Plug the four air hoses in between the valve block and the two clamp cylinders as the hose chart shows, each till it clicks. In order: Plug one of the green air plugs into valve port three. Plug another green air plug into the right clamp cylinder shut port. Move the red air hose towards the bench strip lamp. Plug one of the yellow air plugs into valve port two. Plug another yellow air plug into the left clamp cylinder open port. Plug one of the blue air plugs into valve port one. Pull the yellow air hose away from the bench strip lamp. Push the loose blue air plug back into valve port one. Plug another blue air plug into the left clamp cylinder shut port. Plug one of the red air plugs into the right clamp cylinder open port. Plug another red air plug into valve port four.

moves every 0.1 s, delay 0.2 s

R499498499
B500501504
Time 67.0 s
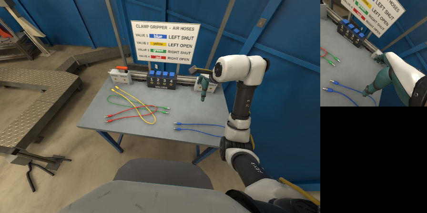C553 R552600350500600500508500600096t515488623i521606624m504606625r487607622l472604602e573613281 E505553

B499503513
B497507527
B496510541
B495513552
B494515563
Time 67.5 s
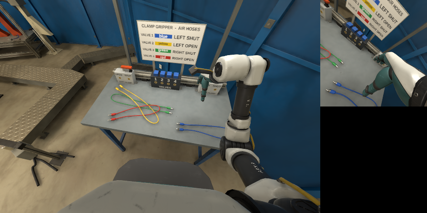C553 R552600350499600500508500600096t515488623i521606624m504606625r487607622l472604602e573613280 E505553

R498499499 B493517570
B492518577
B492519579
B492519580
B493519576
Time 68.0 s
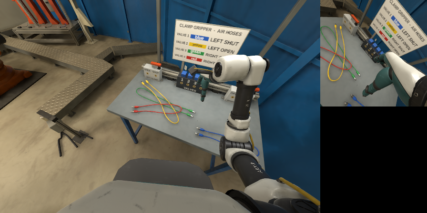C553 R552600350500600500508500600096t515488623i521606624m504606625r487607622l472604602e575613279 E505553

B493518573
B493516565
B494513557
B496511544
B497508531
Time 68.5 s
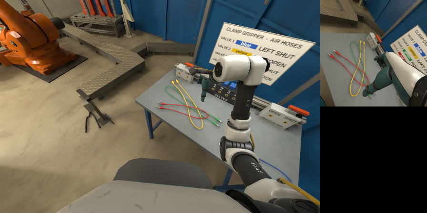C554 R552600350500600500508500600096t515488623i521606624m504606625r487607622l472604602e575613279 E505553

B498504517
hold
hold
hold
hold
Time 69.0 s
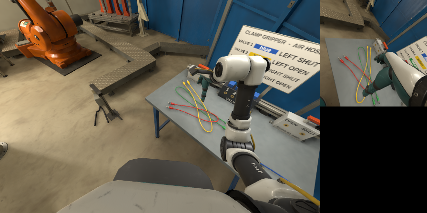C553 R552600350500600500508500600096t515488623i521606624m504606625r487607622l472604602e574613281 E505553

hold
hold
hold
hold
E498500
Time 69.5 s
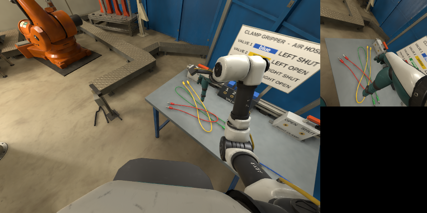C553 R552600350500600500508500600096t515488623i521606624m504606625r487607622l472604602e573613281 E505553

E483499
E454496
E419493
E387491
E366489
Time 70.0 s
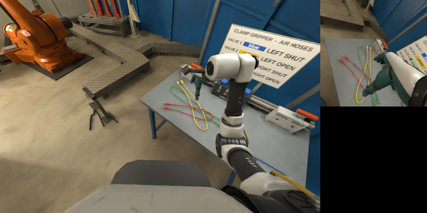C553 R540601354500600500499500600096t515488623i521606624m504606625r487607622l472604602e568613288 E499553

E361489
E372490
E398492
E435495
hold
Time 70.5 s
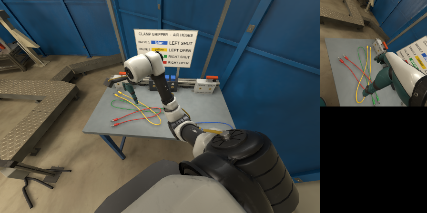C550 R457602351500600500438500578096t515488623i521606624m504606625r487607622l472604602e519614316 E461550

hold
hold
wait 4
Ri499500500m500495500r500499500
Ri497500500m500471496r500482501l500495503
Ri495500500m501446477r501452490l503467506
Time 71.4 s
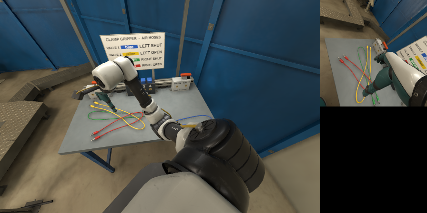C549 R438602342500600500426500567096t515488623i521606624m504606625r487607622l472604602e505614317 E452549

Ri495500500m502447460r502437461l507440489
Rm502468455r502456449l507442460
Rr501482459l502470454
Rm500499489r501497483l500494469
Rm500500496r501500496l501501489
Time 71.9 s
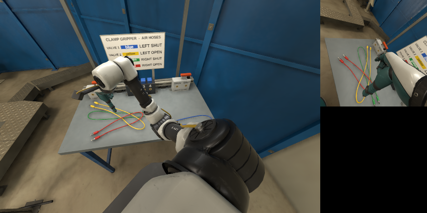C549 R438602342500600500426500567072t515488623i515605624m506546587r489542587l478545592e505614317 E452549

Rr500500496l501500496
hold
Rr500500498
Rr500500499
hold
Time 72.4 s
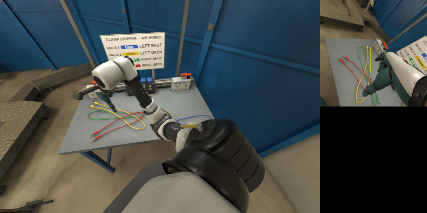C549 R438602342500600500426500567072t515488623i515605624m506544574r490540568l479539560e505614317 E452549

Rr500500499
R499498498
R498498498500500502500
R496499498499501503500
R494499498499501505500
R491499497498501506500
R489498497497502508500
R488498496496502509500
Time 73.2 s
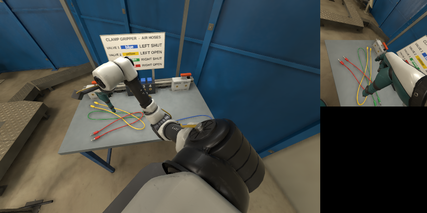C549 R436602342496600499426498567072t515488623i515605624m506544574r490540566l479539560e505615317 E452549

R486498496496502511500
R485498496495503512500
R484496495493503514500
R482494494492504516500
R481493493490504517500
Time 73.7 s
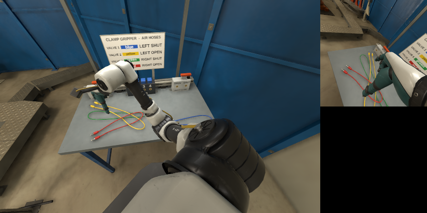C549 R429602341480598493429491570072t515488623i515605624m506544574r490540566l479539560e507616316 E452549

R481493492488504518500
R481490492487505520500
R482488493485505522500
R483485493482506523500
R485483494480506523500
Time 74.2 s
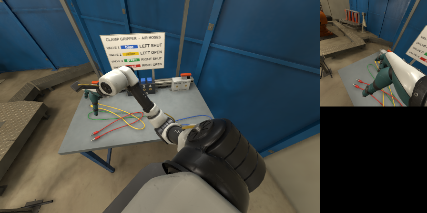C549 R419598338453586479438485577072t515488623i515605624m506544574r490540566l479539560e510618314 E452549

R487480495478506525500
R489478498476506526500
R493477501474506526500
R497475504471506527500
R501475508469507528500
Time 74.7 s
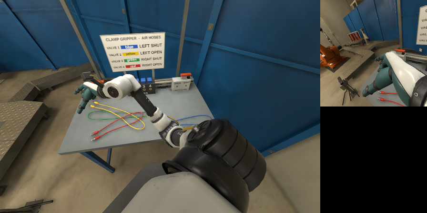C549 R411589335422549461451492587072t515488623i515605624m506544574r490540566l479539560e516621311 E452549

R506475512468507528500
R511476518466507529500
R516478524464507530500
R522481530463507531500
R528485534463507531500
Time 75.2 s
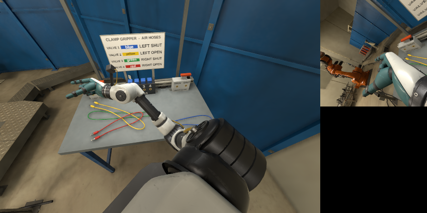C549 R412575341409488461459518590072t515488623i515605624m506544574r490540566l479539560e522624308 E452549

R533490539463508532500
R538497542463509533500
R543504545463509534500
R549512546464510535500
R553519546465511535500
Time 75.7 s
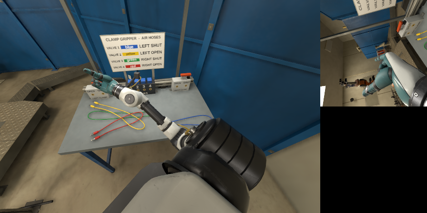C549 R424567358425434494453545576072t515488623i515605624m506544574r490540566l479539560e529626304 E452549

R556526544467513535500
R558530541471516535500
R557531535476519531500
R555531530479522528500
R552534524481524524500
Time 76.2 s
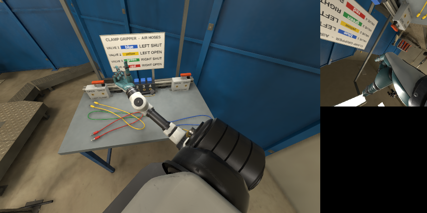C549 R454577385482418554434551555072t515488623i515605624m506544574r490540566l479539560e536628300 E452549

R550537518482526522500
R548541511483526520500
R544543506483525522500
R537546503483524529500
R525543501486522536500
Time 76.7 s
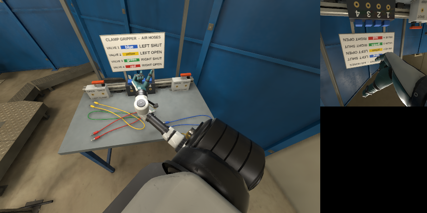C549 R483596398538442572439543566072t515488623i515605624m506544574r490540566l479539560e533630296 E452549

R511537499490519539500
R502531498493518538500
R497528496495517536500
R494526493496517533500
R492524491497516530500
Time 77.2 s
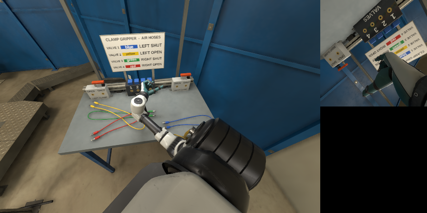C549 R496618398580492560444525579072t515488623i515605624m506544574r490540566l479539560e522630296 E452549

R490521490497516527500
R489519490497516524500
R488517489497516522500
R488514489498515520500
R487512489499514517500
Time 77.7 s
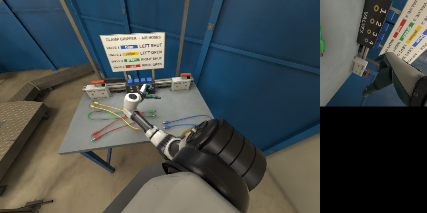C549 R493632394586537535460506592072t515488623i515605624m506544574r490540566l479539560e511628298 E452549

R488510489499513515500
R489508489499512513500
R490507490499510511500
R490505491499509509500
R492504492499508508500
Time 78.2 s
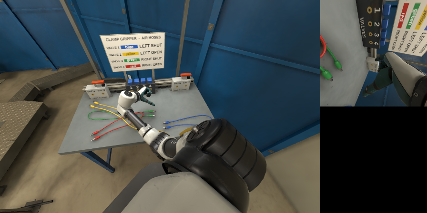C549 R487640388577562514482500598072t515488623i515605624m506544574r490540566l479539560e504625299 E452549

R493502494499506507500
R495501495499504504500
R497500496499503503500
hold
hold
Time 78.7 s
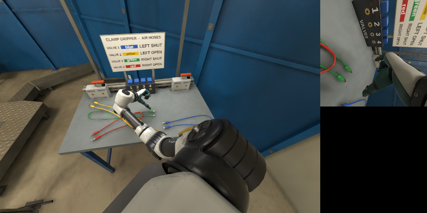C549 R483643385570571504494500600072t515488623i515605624m506544574r490540566l479539560e500624299 E452549

hold
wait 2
R500496498
hold
hold
R500498498
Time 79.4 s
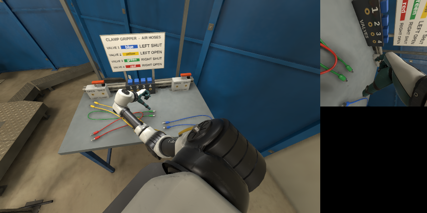C549 R482643384569572503496501600072t515488623i515605624m506544574r490540566l479539560e500623299 E452549

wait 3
R500511498501500500500t500504501i500492501
R500524498t500512502i500483502
R500532498t500511501i500484501
R500528499t500513500i500487500
R500517499t500510500i500488500
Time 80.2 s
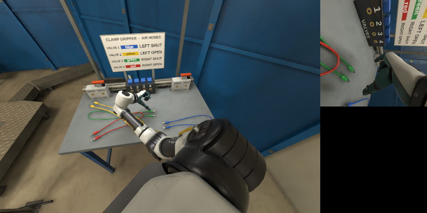C549 R482647384569572503496500600063t515492624i515597625m506544574r490540566l479539560e501624298 E452549

Rt500511500i500487500
Rt500512500i500488500
R500498498t500511500i500488500
Rt500510500i500495500
Rt500509500i500495500
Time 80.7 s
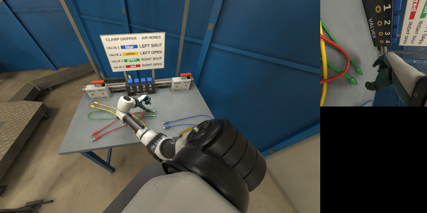C549 R482655384569572503496500600034t515511625i515576625m506544574r490540566l479539560e501625297 E452549

Rt500510500i500497500
R500500499t500505499i500491499r500500499
R501510499500501500500t500503500i500498500r500501500
R503520499500502500500t500505499i500494499r500500499
R504526498500502500500t500502500i500503500r500500501
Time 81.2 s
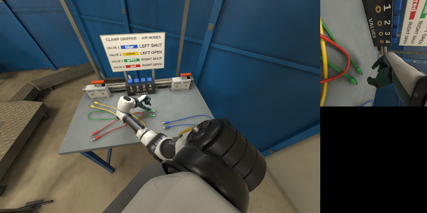C549 R482656384569572503496500600015t515525625i515566625m506544574r490540566l479539560e501625297 E452549

R503524498500502500500t500501500r500499500
R501520498r500500501
R500514499r500501500
R500507499
hold
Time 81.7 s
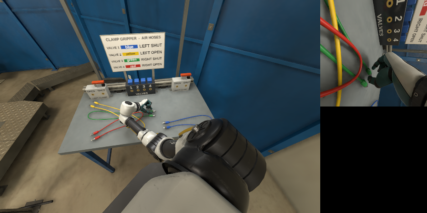C549 R484667384570572501499500600013t515527624i516566625m506544574r490540566l479539560e501625298 E452549

hold
Rt500505500i500497500
Rr500499500
Ri500497500
Rt500504500i500496500
Rt500504500
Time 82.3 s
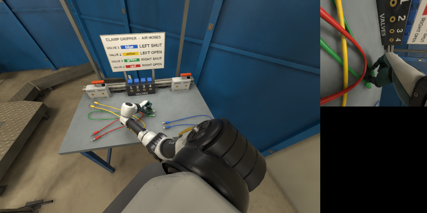C549 R484669384569572501499500600009t515531624i516565625m506544574r490541566l479539560e501625298 E452549

Rt500504500i500496500
Rt500501500i500499500
Rt500507498i501493498m500500499r500501498l500501499
Rt501514495i502486495m500500497r500500497l501500497
Rt502518493i503482493r500500497
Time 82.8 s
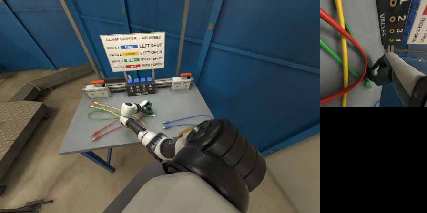C549 R484669384569572501499500600004t515534625i516562626m506544574r490540566l479539560e501625298 E452549

Rm500500497r500500497l501501497
R500493499i503482494m500500497r500500497l501500497
R500487499m500500497r500500497l500500498
R499479499m500500497r500500497l500500498
R500476498m500500497r500500497l500500498
